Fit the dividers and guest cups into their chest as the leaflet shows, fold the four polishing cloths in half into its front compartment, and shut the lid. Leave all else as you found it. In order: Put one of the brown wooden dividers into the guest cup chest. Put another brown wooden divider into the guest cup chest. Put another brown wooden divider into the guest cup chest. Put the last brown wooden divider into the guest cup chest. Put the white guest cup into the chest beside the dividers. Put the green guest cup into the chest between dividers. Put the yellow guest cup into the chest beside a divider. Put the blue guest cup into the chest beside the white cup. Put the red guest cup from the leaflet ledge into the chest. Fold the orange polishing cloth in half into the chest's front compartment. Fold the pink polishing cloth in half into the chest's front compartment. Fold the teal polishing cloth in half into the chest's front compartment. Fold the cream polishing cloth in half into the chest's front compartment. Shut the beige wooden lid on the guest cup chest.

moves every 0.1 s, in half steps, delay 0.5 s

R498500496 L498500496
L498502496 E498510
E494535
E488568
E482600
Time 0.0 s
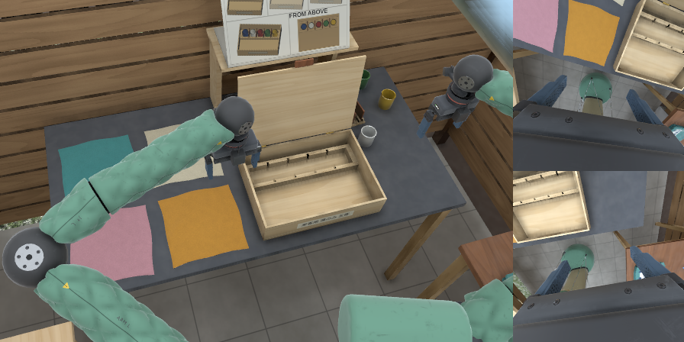C556 R647754458500600500594500535110e742709376 L506762423500600500594500535110e411726342

E479617
E479617
E482598
E488564
hold
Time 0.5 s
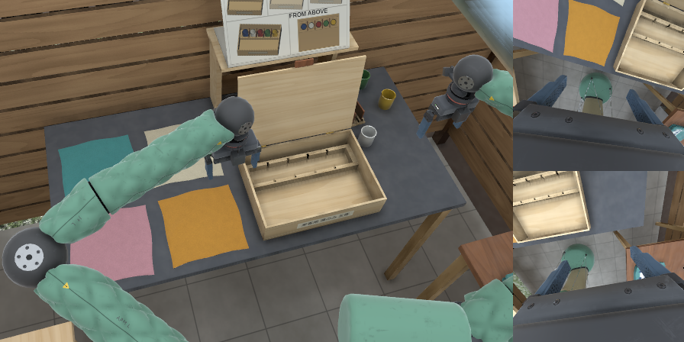C556 R647754458500600500594500535110e742709376 L506762423500600500594500535110e411727342

hold
hold
hold
hold
hold
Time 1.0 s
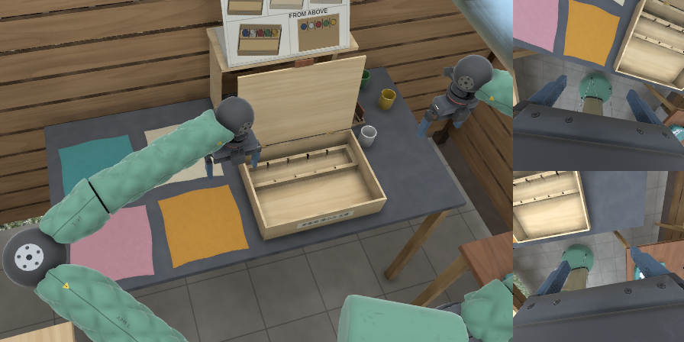C556 R647754458500600500594500535110e742709376 L506762423500600500594500535110e411727342

E501498
E507483
E517454
E530421
E538399
E539395
E532414
E520445
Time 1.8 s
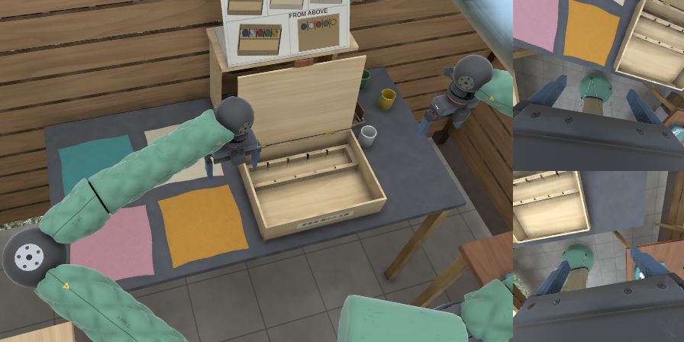C556 R647754458500600500594500535110e742709376 L506762423500600500594500535110e411727342

hold
hold
hold
hold
hold
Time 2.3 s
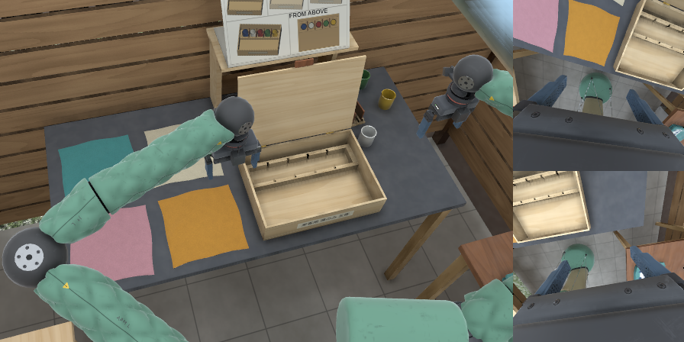C556 R647754458500600500594500535110e742709376 L506762423500600500594500535110e411726342

hold
B501499500
B505497500
R500500498 B511492500
B519487500
B526483501
B531479501
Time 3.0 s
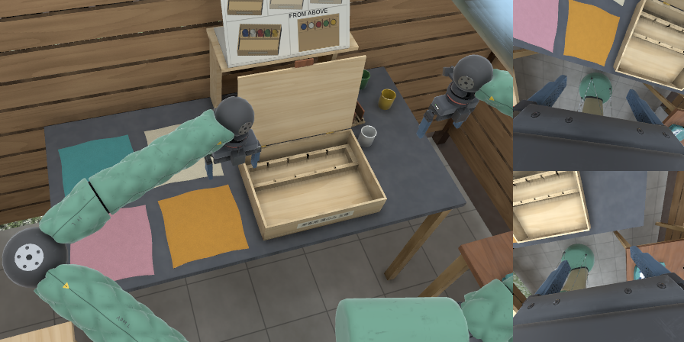C556 R647754458500600500594500535110e742709377 L506762423500600500594500535110e411727342

L500500498 B535477500
B538475500
B538475500
R498500496 B537475501
B534477500
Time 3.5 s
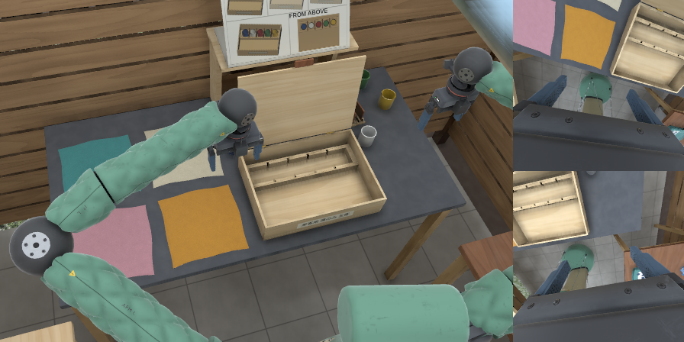C556 R649754469500600500593500536110e745709389 L508763434500600500593500536110e414727354

B530479500
B523484500
B517488500
B510494500
hold
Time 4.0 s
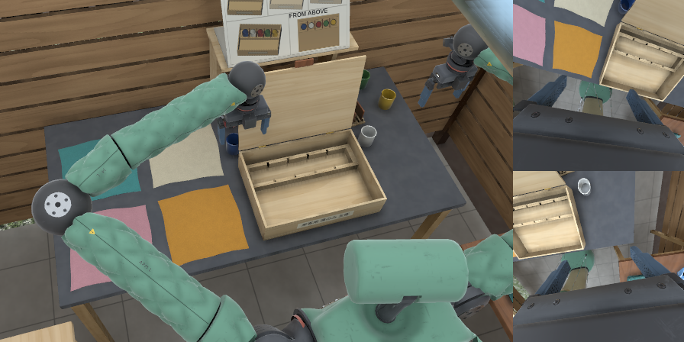C556 R654754491500600500593500536110e750709411 L513762456500600500593500536110e419726376

hold
hold
hold
hold
hold
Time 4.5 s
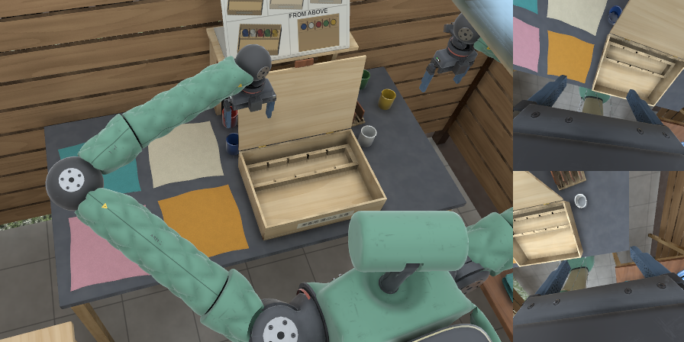C556 R657754502500600500593500536110e752709420 L516762467500600500593500536110e421726385

hold
hold
hold
R500502498
R504502500
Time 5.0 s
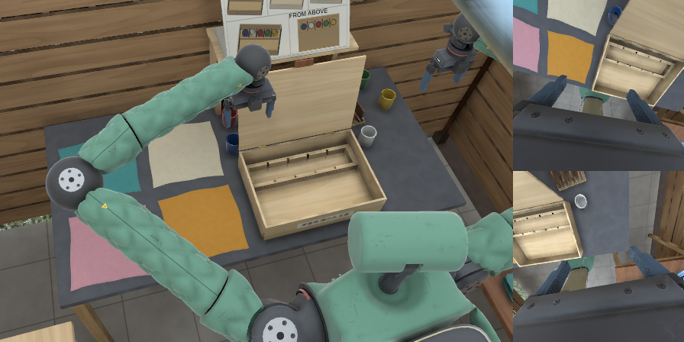C556 R657754502500600500593500536110e752709420 L516762467500600500593500536110e421726385

R508502500500502500500
R510502498500504502500
R514502499e504504496
R518504501502504502500e504502492
R520506503502504502500e506504492
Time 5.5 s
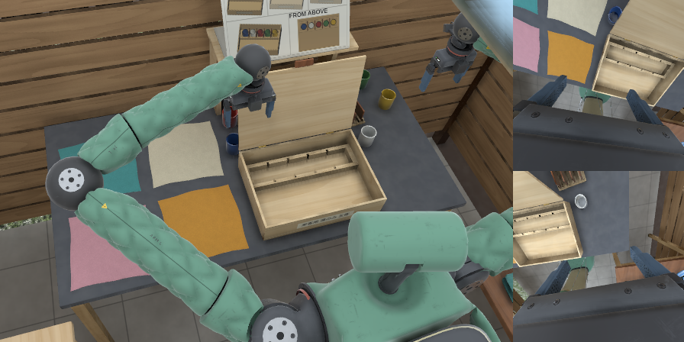C556 R657754502500600500593500536110e752709420 L515762466500600500593500536110e421726385

R522506503500504502500e508510494
R526508503500506504500e510514494
R528508505500506504500e512516491
R532510506502506504500e512516491
R534512506502506504500e514522491
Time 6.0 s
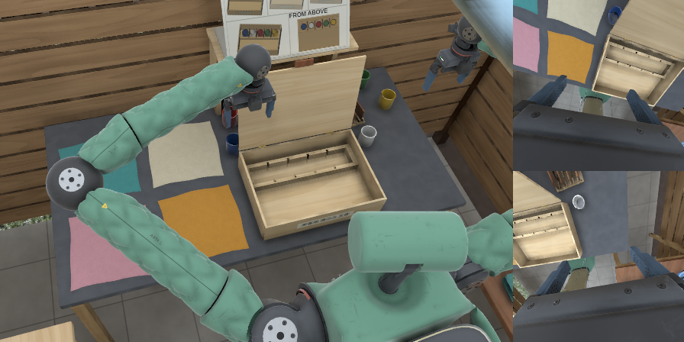C556 R661754503498600500594502533110e755712418 L516762466500600500593500536110e421726385

R534514506500508504500e516522491
R536518506500508504500e514524491
R536520506500508504500e514524491
R536522506500506506500e516530491
R538524508500508506500e516532491
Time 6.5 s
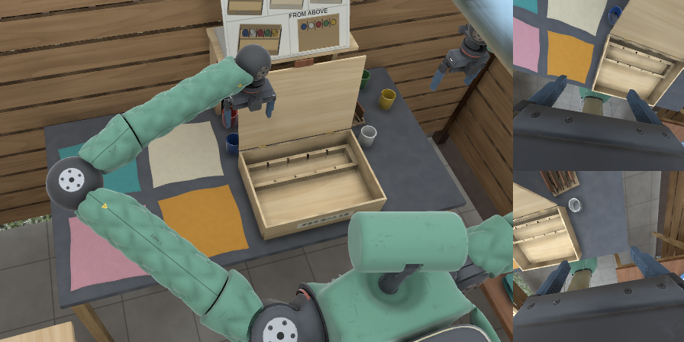C556 R668757505495600501596505528110e759717415 L516762467500600500593500536110e421726385

R538526508500508506500e516536493
R536530510500508506500e516538495
R534530510500506506500e514538497
R532536510498506506500e514540497
R530538509498506506500
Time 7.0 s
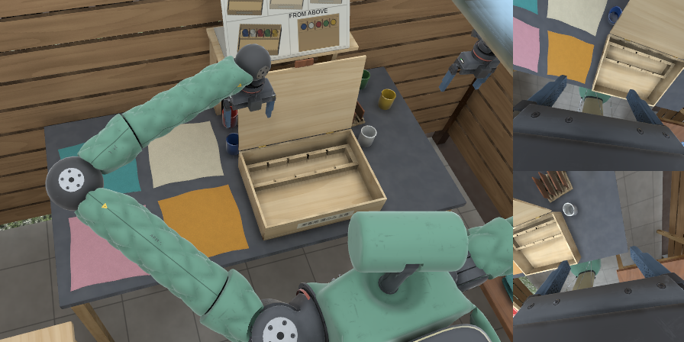C556 R677762508490599501597510522110e764726412 L515762467500600500593500536110e421726385

R527540511498506508500
R523542511498506508500e512550505
R519546511498504506500e510554510
R513548513498504506500e507558514
R509550514498504506500e505560518
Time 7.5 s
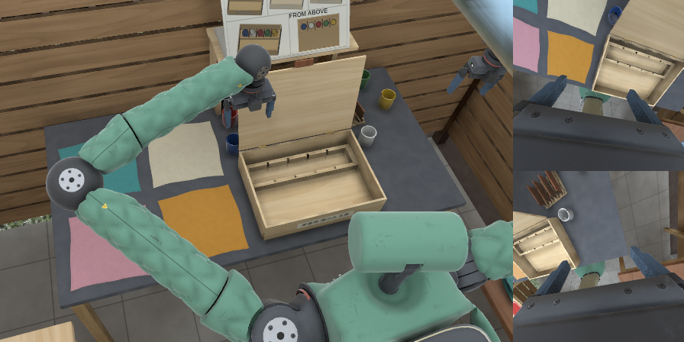C556 R687770511484599500597516516110e769738410 L516762466500600500593500536110e421727385

R505550516498504506500e503564522
R501550516498502506500e501564524
R493550518498500506500e499562526
R489550519498500506500e494560532
R483550519498498506500e492562536
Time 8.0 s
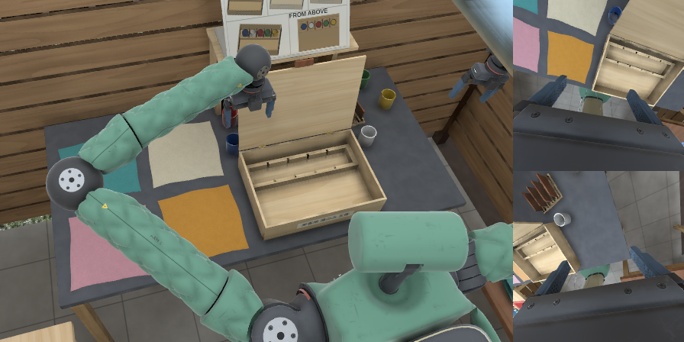C556 R692782515477597499597523511110e771750411 L515762466500600500593500536110e421727385

R479550521498498504500
R473546521498498504500
R469546521498498502500
R465544522498496502500e480546545 Le502500504
R461542524498494502500e478542547
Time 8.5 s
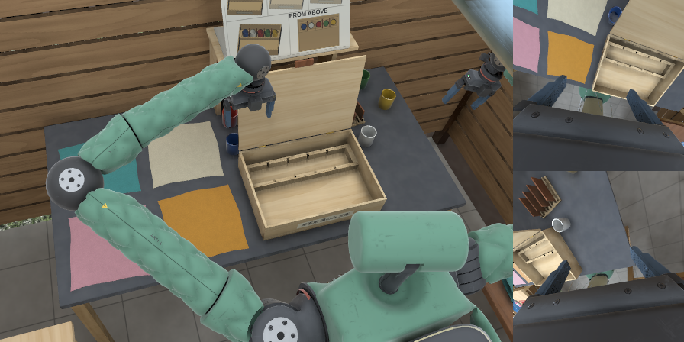C556 R691795520472596496595529509110e771764416 L515762467500600500593500536110e421727385

R455540528500494502500e473536555
R447542527500494500500e469536557
R453532524500494498500e471526551
R453528520500494498500e472522547
R451526522500494498500e468520550
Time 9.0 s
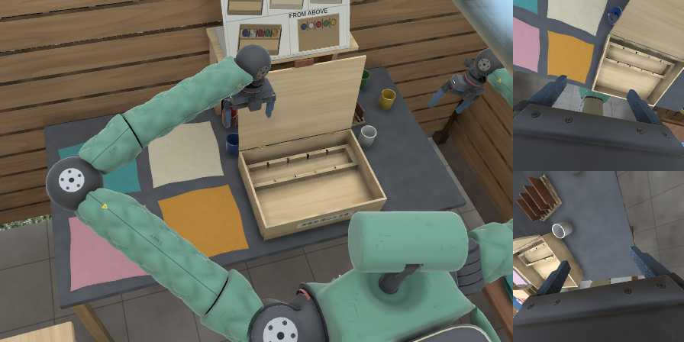C556 R685806526469595494594531510110e767774425 L515762467500600500593500536110e421726385

R447524521500492498500e465514552
R447520521500492496500e466510550
R449516522502492496500e466506548
R449514522502492494500e464496550
R451510520502494494500e464492548
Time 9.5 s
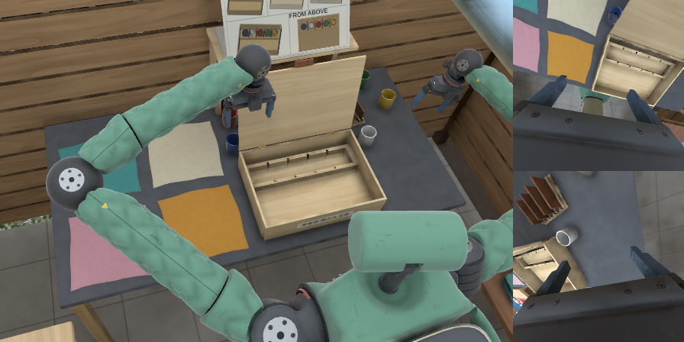C556 R672815533470595491594531516110e760781438 L516762467500600500593500536110e421726385

R451506520502494494500e462494548
R455506518504492494500e464490544
R457504516504492492500e464486542
R459500516504494492500e466486538
R461498516504494492500e466484536
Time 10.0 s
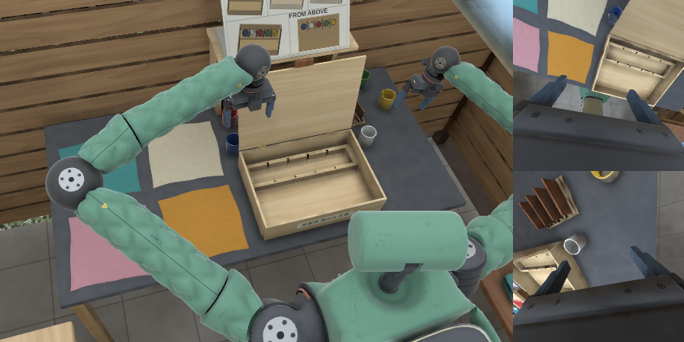C556 R659820540474596489593528523110e751780450 L516762466500600500593500536110e421727385

R463500516504494492500e464482538
R465496514504494492500e466480536 Le502504504
R467494514504494492500e466480534
R471490513504496492500e468478531
R473492513504496492500e471476527 Le504498506
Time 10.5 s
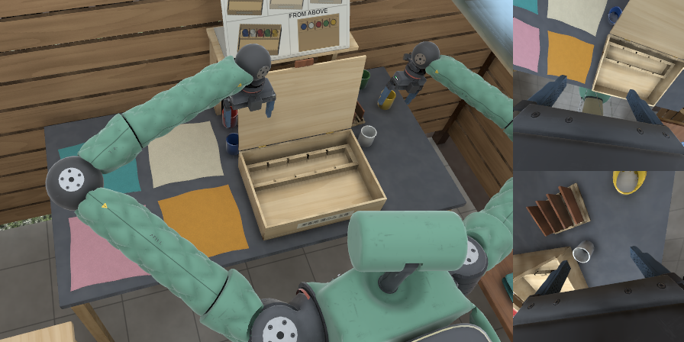C556 R648821545481598491593521529110e743777459 L515762467500600500593500536110e421726385

R477492511504496492500e471476525 Le502502504
R479492511504496492500e473478523
R481490511504496492500e475480521
R484490509504496494500e475480519
R486492507504498494500e477478517
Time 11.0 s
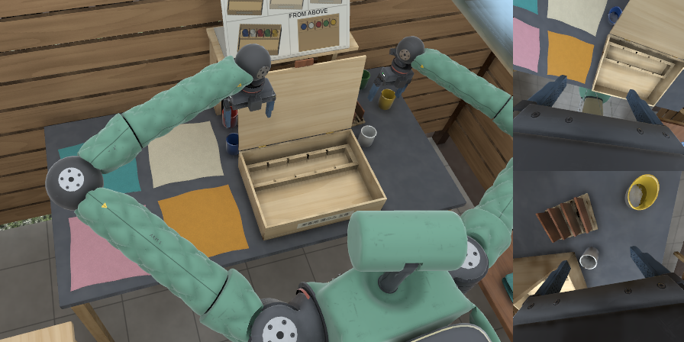C556 R639820549488599493593514534110e736771466 L515762467500600500593500536110e421726385

R488492505504498494500e479482515
R488488507504498494500e479480515
R492496504504498494500e483490513
R492494504e483492513
R494494502502498498500e485490511
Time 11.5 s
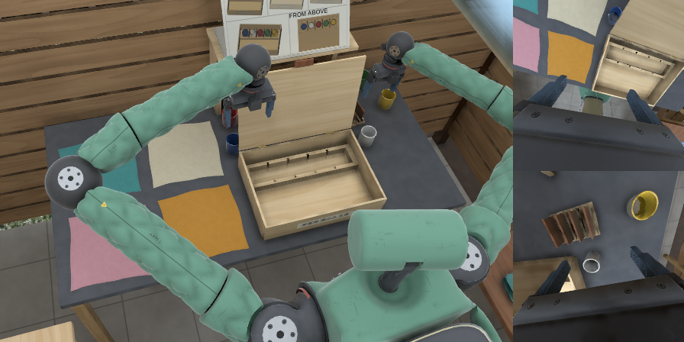C556 R635818553494600496592507538110e731766470 L516763466500600500593500536110e421727385

R494496502e486490509
R496496502502500498500
hold
R498498498500500498500
hold
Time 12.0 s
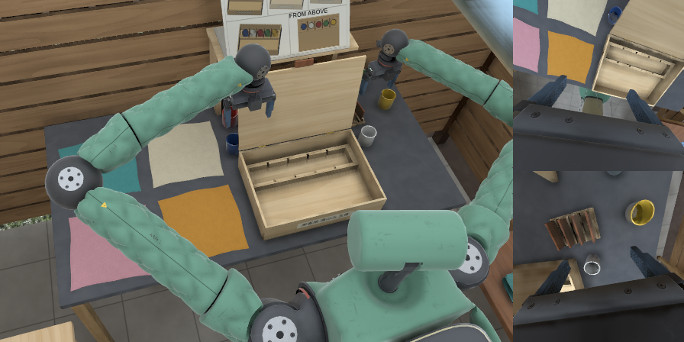C556 R632816555499600499592502539110e728762472 L515762467500600500593500536110e421726385

hold
hold
hold
hold
R500498496
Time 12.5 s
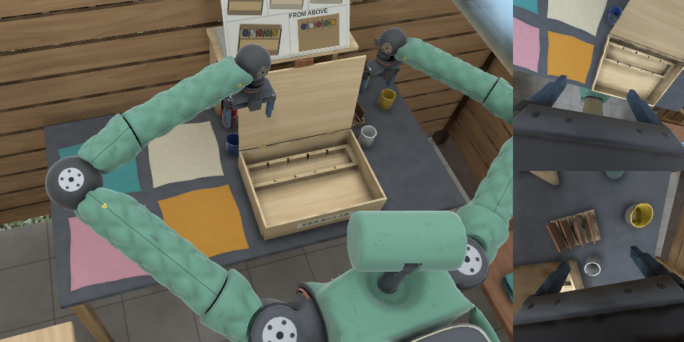C556 R632816555500600500592500540110e727760473 L516762466500600500593500536110e421726385

hold
R498500496
R498500496
hold
R498502498500500500460
R496514502500500500460
R492528504500500500460
R490540508500500500460
R488544509502500500460
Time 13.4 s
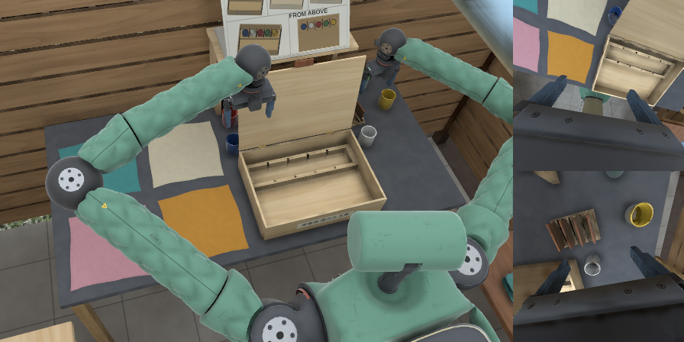C556 R632816555500600500592500540110e727761473 L515762467500600500593500536110e421726385

R486548509502500500464
R488546507
R488546507
R488546507
R488544509e479510515
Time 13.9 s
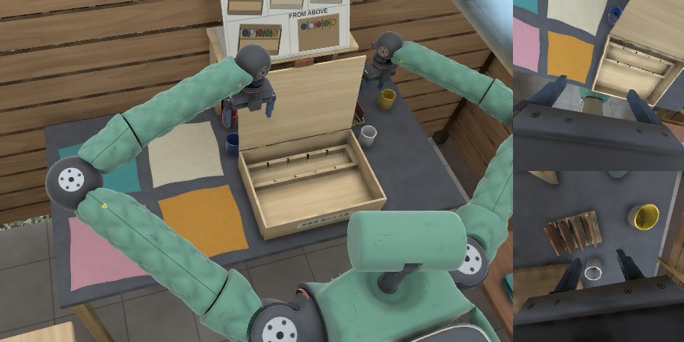C556 R630823557500600500592500540042e725763474 L515762467500600500593500536110e421726385

R488540507
R490532506
R494526502
hold
hold
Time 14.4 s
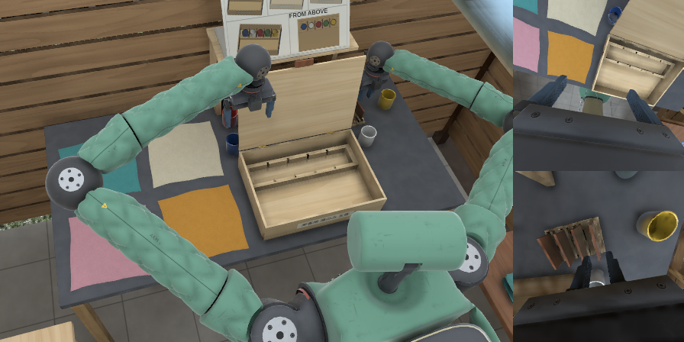C556 R627835560500600500592500540028e722767477 L515762467500600500593500536110e421726385

R498498498
hold
hold
R500512498
R500524498
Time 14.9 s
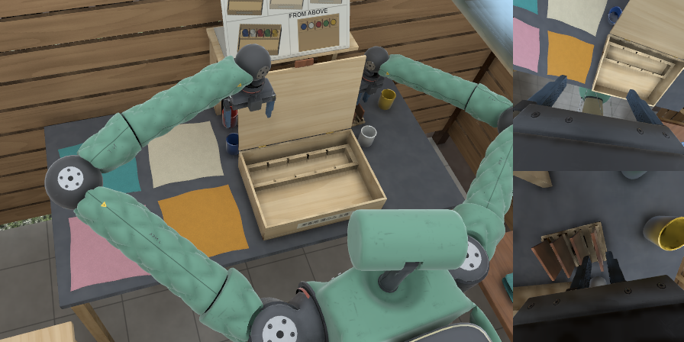C556 R626841561500600500592500540028e720768478 L516762467500600500593500536110e421726385

R500530500
R498528500
R498530498
R498530498
R498526498
R498522498
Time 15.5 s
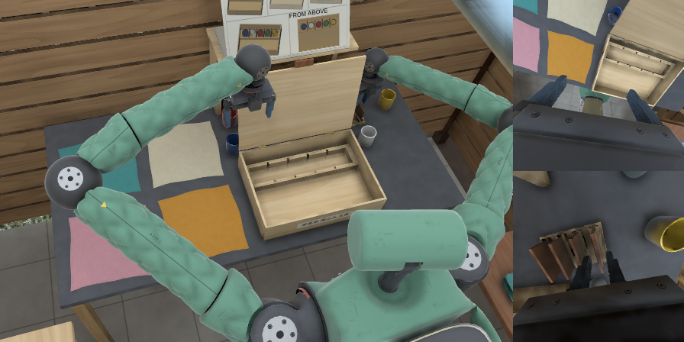C556 R626844561500600500592500540028e720770479 L515762466500600500593500536110e421726385

R498514498
hold
hold
hold
R500500496500502500472
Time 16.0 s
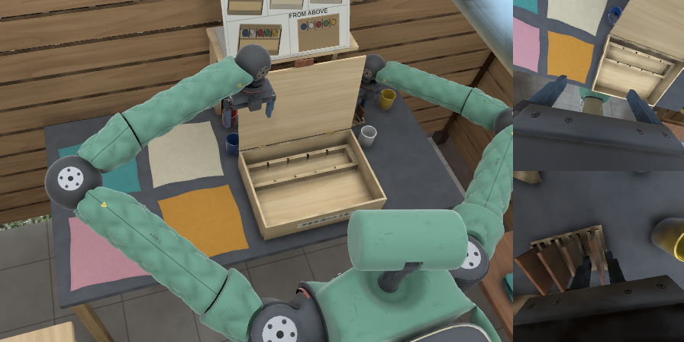C556 R625851561500600500592500540028e719773479 L515762467500600500593500536110e421726385

hold
R500500498500500500500
hold
R498498498
hold
hold
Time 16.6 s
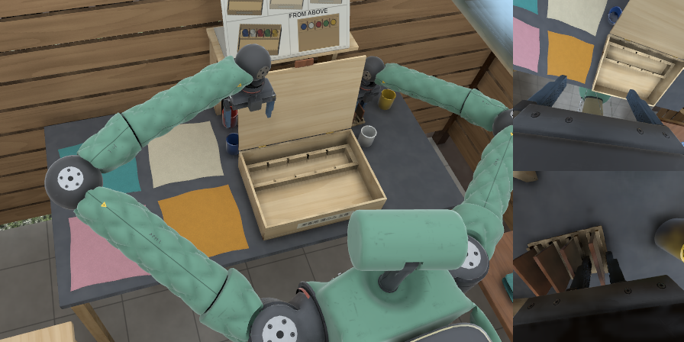C556 R626852561500600500592500539011e719773479 L515762466500600500593500536110e421726385

hold
R500484498
R500468498
R498458498e496482504 Le504502504
R498458496e494478504
R500458494e502484498
R507456488 Le502508508
R513456475500502500500
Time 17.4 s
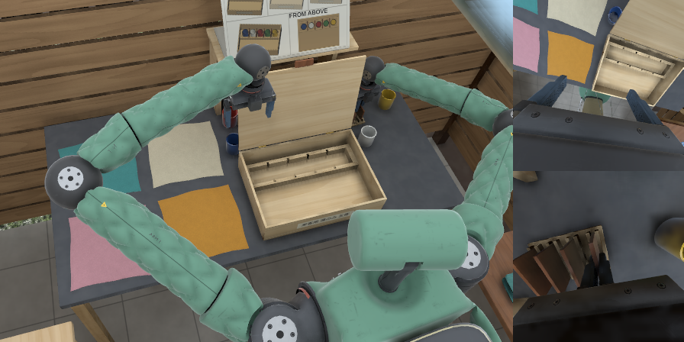C556 R626850561500600500592500539005e719772479 L515762467500600500593500536110e421726385

R520456459500504500500e529488479
R525444443500504500500e537476472
R529444429500504500500
R530458415498506500500
R529470407498506500500
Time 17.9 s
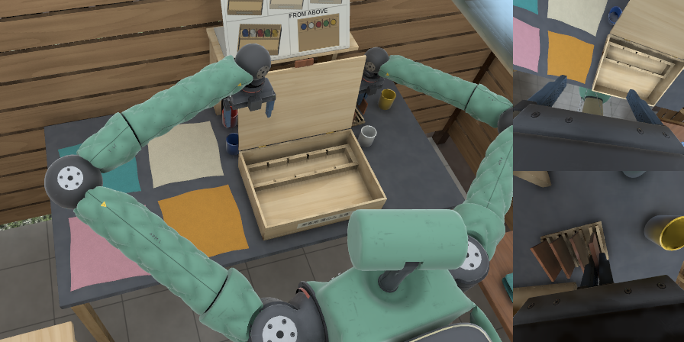C556 R626840560500600500592500539005e722769477 L516762466500600500593500536110e421727385

R525486399498506500500
R521494397e550502452
R517500393500504500500e544500454 L498502498
R507500396500504500500
R481502405498504500500
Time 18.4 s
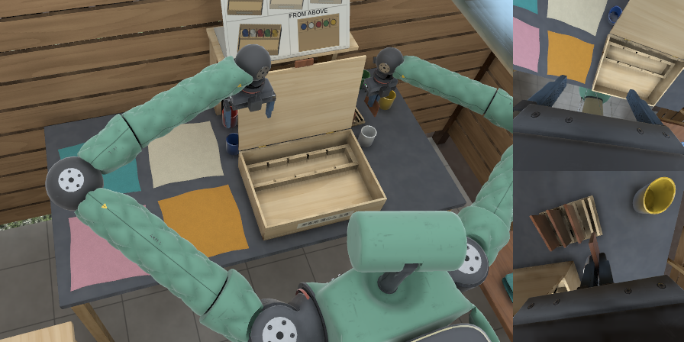C556 R633827543500600500594500535005e736765466 L515762466500600500593500536110e421727385

R448500417498504500500
R419500442
R402502459e437488563
R397502471e429486569
R395500473e420488570
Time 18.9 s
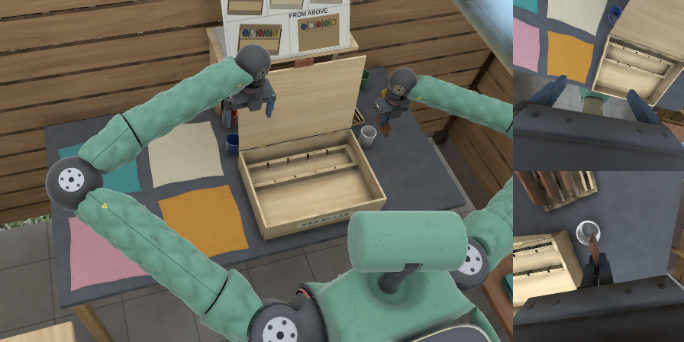C556 R638826517500600501595500531005e747766454 L516762466500600500593500536110e421727385

R401500475e423492564
R413502478e429490555
R427510480
R445520487
R466532490
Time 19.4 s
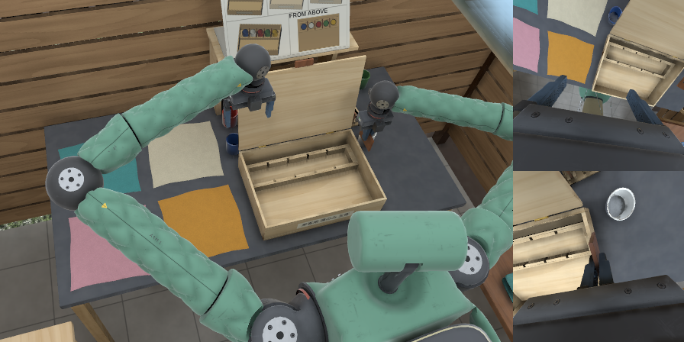C556 R616826504500600500595500530005e733764468 L515763467500600500593500536110e421726385

R480542493
R492546496
R498546498
R500540498
R500534498e490510506
